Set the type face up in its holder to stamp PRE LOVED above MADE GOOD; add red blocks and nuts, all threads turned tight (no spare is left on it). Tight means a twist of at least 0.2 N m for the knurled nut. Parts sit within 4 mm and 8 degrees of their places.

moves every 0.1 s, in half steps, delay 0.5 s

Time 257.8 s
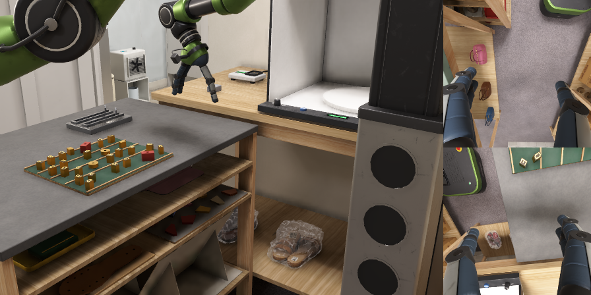C521 R479589601500600500422500562126t500425646i512574647m488574647e523503555 L376590401500600500578500438126t500575645i512426647m488426647e447516415

R504498498 L504498500
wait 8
R504498500500504500500t500501500i500499500m500499500
R500498506502524500500t500509500i500491500m500491500 L506496502500508502500
R492496516502544498500t500512500i500488500m500488500 L510496502500516504500
R499496520504572498500t500511500i500489500m500489500 L524498509500526504500
R513492522504598496500t500510499i500490499m500490499 L545498519500536504500
R538496515502614496500t500511500i500489500m500489500 L567498530500542502500
R558494510500616498500t500511500i500489500m500489500 L587496536500546502500
R572494502500612498500t500512500i500488500m500488500 L597496537500546500500
R592496493500612500500t500511500i500489500m500489500 L611498545500550500500
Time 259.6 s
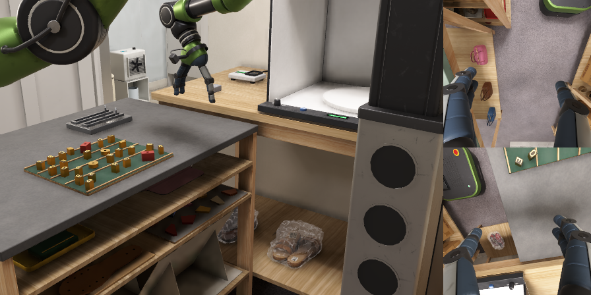C521 R478590603501600501432500573111t500435646i512563647m488563647e520495560 L377589401499600500575501434126t500575645i512426647m488426647e450518416

R612498487500618500500t500511500i500489500m500489500 L627500553500558498500
R635500476500618502500t500505500i500497500m500497500 L646502562500564498500
R649498470500612502500t500515498i500489499m500489499 L656500566498566498500
R659498464500602502500t500503500i500497500m500497500 L660498566498564498500
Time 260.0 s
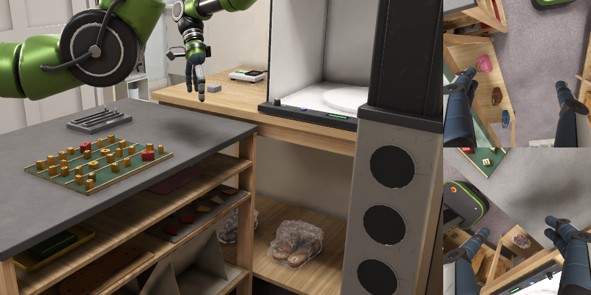C521 R483589606504600501489500599086t500448646i512551647m488551647e533508557 L387589406498600501557502418126t500575645i512426647m488426647e468528419

R663498460502592502500t500513498i500489499m500489499 L658498566498562498500
R667500455502582502500t500495500i500502500m500502500 L658500564500562498500
R667500451502574500500 L656500564500560498500
R671500449502568500500t500493501 L656500564500560498500
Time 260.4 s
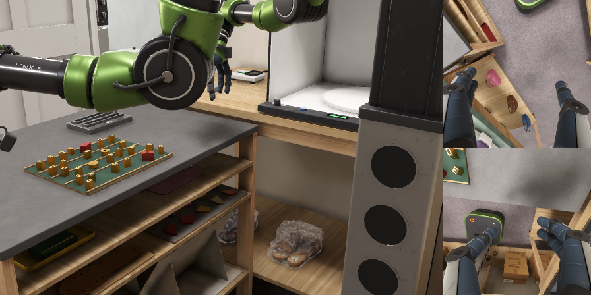C521 R502589604504600498554500584065t500459646i512541647m488541647e554526542 L409590416499600501526501404126t500575645i512426647m488426647e494535420

R673500447502562498500 L656500566500558498500
R675500445504558498500 L652506562502556498500
R675500445502554498500 L646514558504554498500
R673500445502550498500 L629526550504546498500
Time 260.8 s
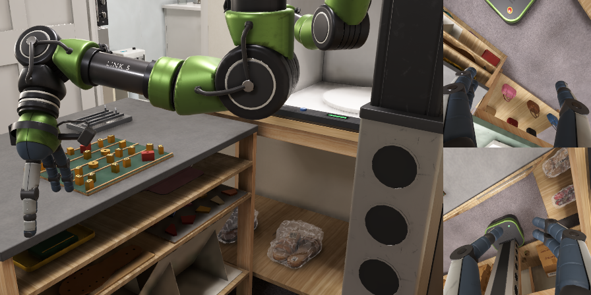C521 R530588598500600498589501545051t500466645i512534646m488534646e569534521 L436589427499600499489499401126t500575645i512426647m488426647e520534411

R667500447502546498500 L609538543502538498500
R649500452500536496500 L579540532502524498500
R625500461500526496500 L551532521502514498500
R593502469500510496500 L528520513
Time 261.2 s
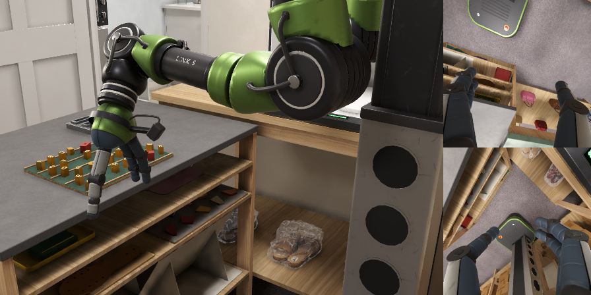C521 R562588588499600499600501506060t500461646i512538646m488538646e573536504 L465590440499600499453499412126t500575645i512426647m488426647e528528390

R565502478500496498500
R540502485500490498500
R520500491 L502502500
hold
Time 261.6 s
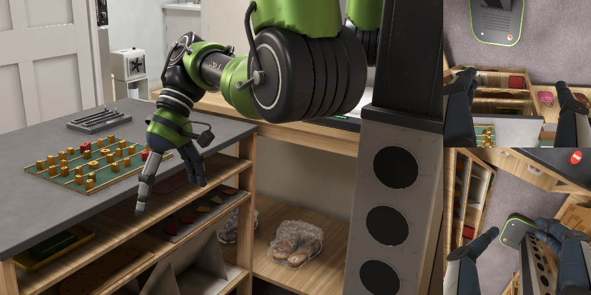C521 R586588580499600500599501484060t500461646i512538646m488538646e571535498 L479595445499600499439499421126t500575645i512426647m488426647e517526379

hold
R500498500500498500500
hold
R500500500
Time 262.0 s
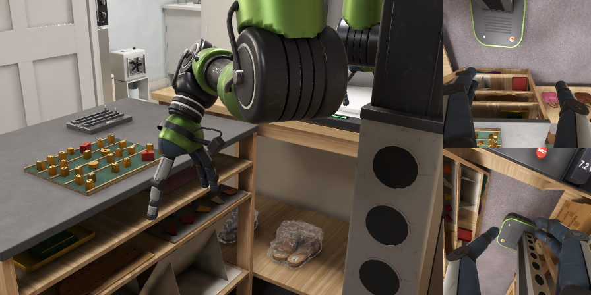C521 R596588577499600500599501484060t500461646i512538646m488538646e570535499 L481597446500600500437500422126t500575645i512426647m488426647e516526378

hold
B500498504
B500495511
B501492519
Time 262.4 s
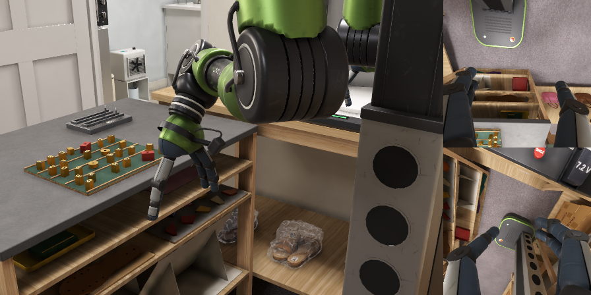C521 R597588577500600500599500485060t500461646i512538646m488538646e571535500 L481597446500600500438500422126t500575645i512426647m488426647e516526378

B501489526
B502485532
B502482539
B502479546
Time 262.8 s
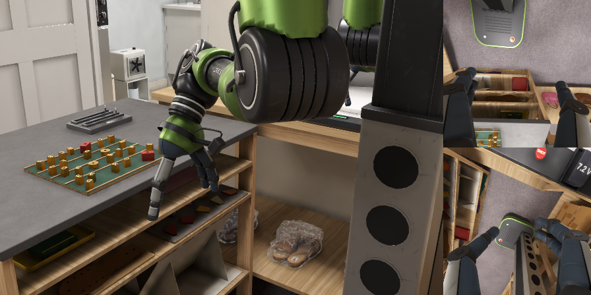C521 R595588578500600500599500487060t500461646i512538646m488538646e571535501 L482597446500600500439500421126t500575645i512426647m488426647e518526379

B502477553
B503474559
B504472564
B504470569
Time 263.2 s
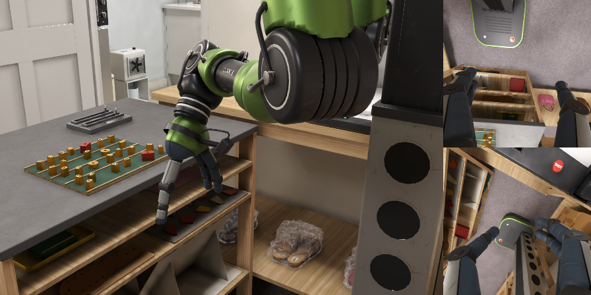C521 R587588586500600500600500496060t500461646i512538646m488538646e569535507 L485597444500600500446500416126t500575645i512426647m488426647e527526381

B505468573
B505466577
B505464581
B505463584
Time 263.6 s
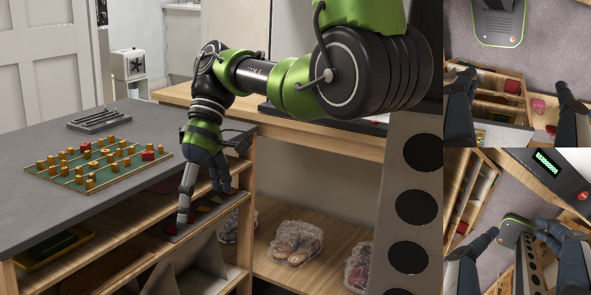C521 R566588600500600500599500515060t500461646i512538646m488538646e564535517 L494597442500600500463500407126t500575645i512426647m488426647e544526386

B506462586
B506462587
B506462587
B506461588
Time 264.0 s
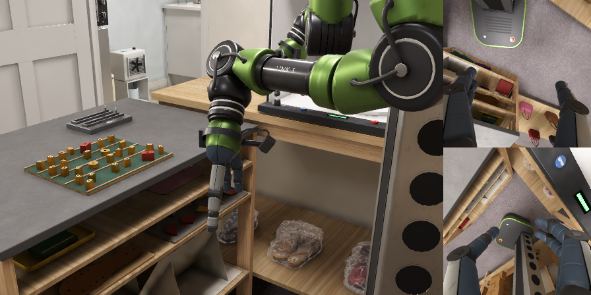C521 R538588611500600500593500537060t500461646i512538646m488538646e556535530 L504597441500600500485500401126t500575645i512426647m488426647e565526398

B506461588
B505462587
B505463585
B505464582
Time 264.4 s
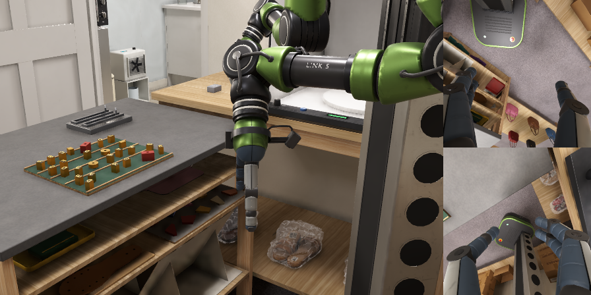C521 R510589616500600500583500556060t500461646i512538646m488538646e542535542 L513597442500600500507500400126t500575645i512426647m488426647e585526416

B505465580
B505466576
B505468572
B504470567
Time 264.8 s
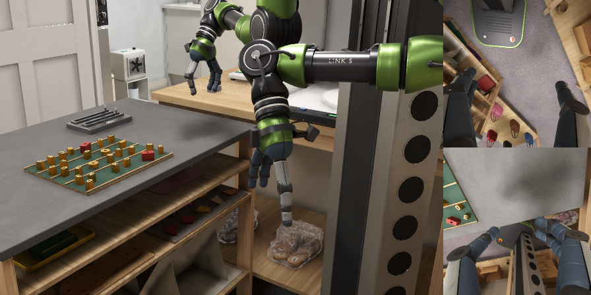C521 R473589613500600500564500577060t500461646i512538646m488538646e527535551 L525597447500600500534500406126t500575645i512426647m488426647e599526439

B503473563
B503475557
B503478551
B502480544
